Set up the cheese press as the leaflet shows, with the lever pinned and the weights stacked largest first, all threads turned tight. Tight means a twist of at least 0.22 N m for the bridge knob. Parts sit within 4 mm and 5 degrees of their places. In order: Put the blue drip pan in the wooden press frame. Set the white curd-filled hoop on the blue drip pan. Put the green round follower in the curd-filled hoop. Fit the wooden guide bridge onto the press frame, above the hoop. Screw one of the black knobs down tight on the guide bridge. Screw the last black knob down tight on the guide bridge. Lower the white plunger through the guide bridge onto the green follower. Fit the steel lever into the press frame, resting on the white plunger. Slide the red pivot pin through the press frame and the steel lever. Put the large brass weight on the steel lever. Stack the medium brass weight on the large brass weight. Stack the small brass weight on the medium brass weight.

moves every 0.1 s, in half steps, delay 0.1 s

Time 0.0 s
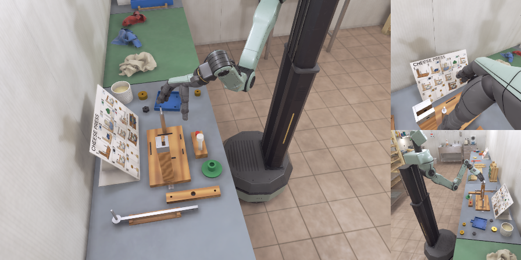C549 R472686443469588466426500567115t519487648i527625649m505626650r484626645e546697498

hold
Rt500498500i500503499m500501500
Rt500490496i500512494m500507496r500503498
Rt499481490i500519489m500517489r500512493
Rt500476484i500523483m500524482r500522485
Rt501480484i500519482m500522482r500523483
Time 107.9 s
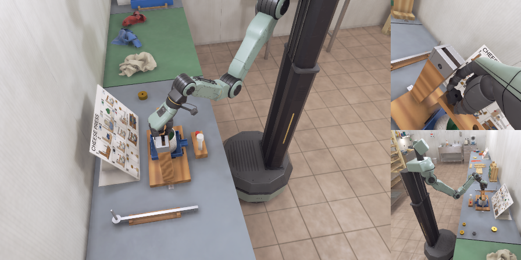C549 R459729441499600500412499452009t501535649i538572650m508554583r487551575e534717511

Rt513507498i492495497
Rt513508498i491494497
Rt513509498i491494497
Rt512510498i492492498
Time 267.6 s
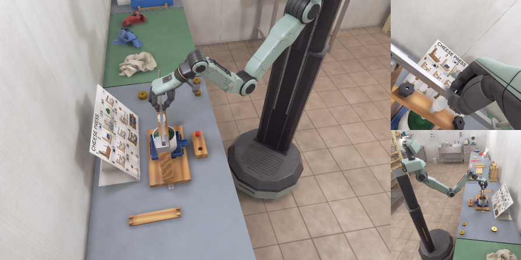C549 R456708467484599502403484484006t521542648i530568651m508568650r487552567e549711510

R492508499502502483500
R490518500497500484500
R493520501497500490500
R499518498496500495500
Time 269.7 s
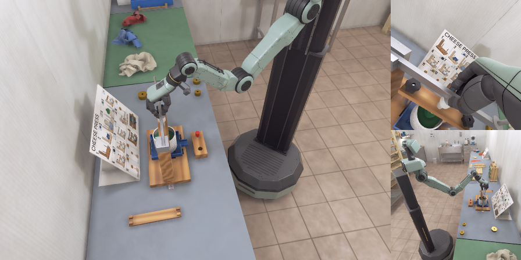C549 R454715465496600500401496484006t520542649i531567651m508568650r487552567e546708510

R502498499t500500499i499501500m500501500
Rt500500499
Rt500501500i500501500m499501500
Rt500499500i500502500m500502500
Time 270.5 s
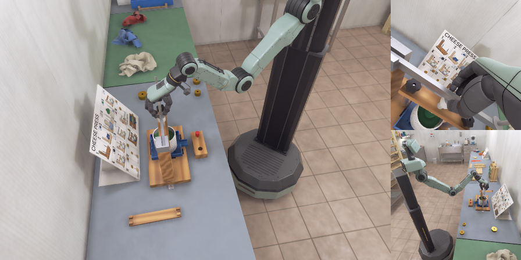C549 R455714465496600500401496484026t519533648i530578650m508577650r487550573e546708510

Ri500501499r500499506
Rt500501500r500500504
R500492503
R501482507
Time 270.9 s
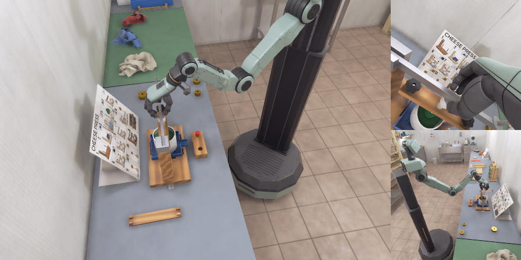C549 R455714465496600500401496484027t519533648i530579649m508579650r487548579e546708510

R500472510i500500501
R498468510
R498474507
hold
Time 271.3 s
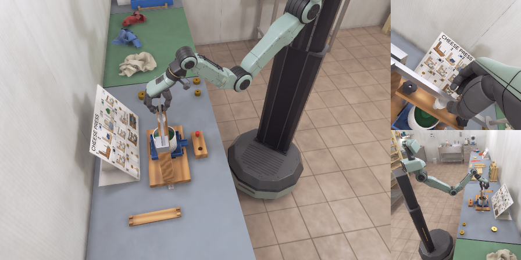C549 R454708467496600500401496485027t519533648i530579650m508579650r487549579e544706510

hold
R500500500
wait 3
R499500498
hold
R500500500
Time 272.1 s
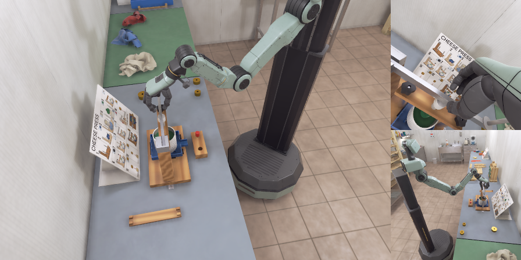C549 R454708467496600500401496485027t519533648i530579650m508579650r487549579e544705510

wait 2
Rt500494502i500508502m499495496
Rt500480503i497523503m498480481
Rt500465501i493535500m499476462
Rt500464497i493531497m501483455
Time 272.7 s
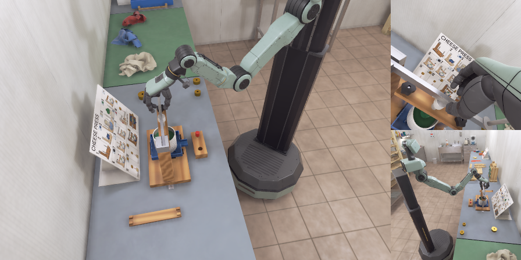C549 R454708467496600500401496485041t519519651i529596653m506563636r487549579e544705510

Rt500474496i493522495m501496466
Ri495511497m501500482
Rm501499491
hold
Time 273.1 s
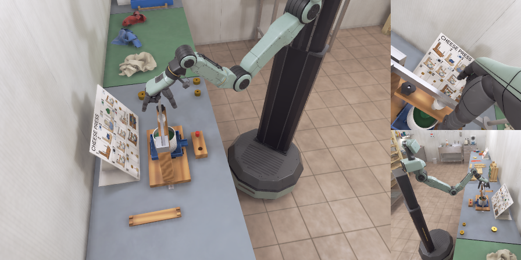C549 R454708467496600500401496485083t519487647i520625648m508554593r487549579e544705510

R504498502t500506501i500498500m500499498
R519490508501496502500t500510501i500496501
R543484514503490503500t500512501i500494501
R570488520507480505500t500511500i500494499
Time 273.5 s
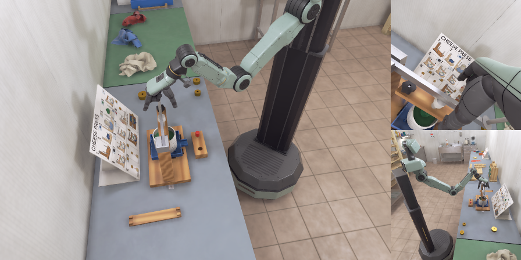C549 R457707468495600501402495482070t519495649i520617651m508552590r487549579e546708511

R589500521512470506500t500510500i500494499
R593522517515466509500t500510500
R590544512518468509500t500510500i500495499
R580564507519470508500t500511500i500493500
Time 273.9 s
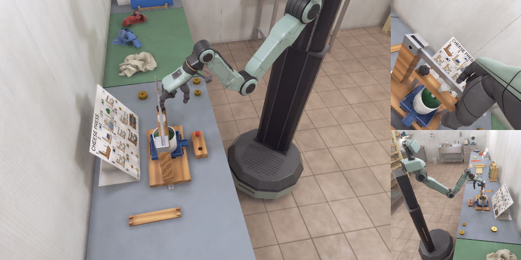C549 R478710473486599509410491458051t519510649i520608650m508552590r487549579e558721515

R569576503520470509500t500510500i499491500
R562586501522470511500t500510500i499490500
R557590500522472511500t500509500i500489500
R548596499523474512500t500508500i500489500
